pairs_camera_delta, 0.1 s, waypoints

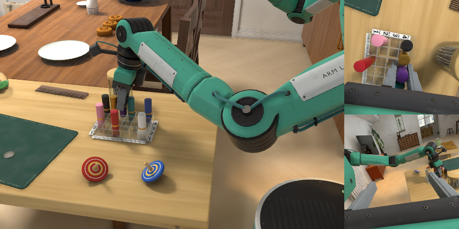R 173 -430 1110, -22 59 -78, -97 -3 25, 110. L -137 -31 971, -23 80 55, 16 -52 84, 20. Camera 564, 1 -84 -55

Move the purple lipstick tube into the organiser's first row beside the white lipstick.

R: position x=+0 y=+0 z=-1 rotation rx=+0.1 ry=+0.0 rz=+0.0 | L: position x=+2 y=-55 z=-37 rotation rx=-0.1 ry=-0.3 rz=+0.5 grip=-6
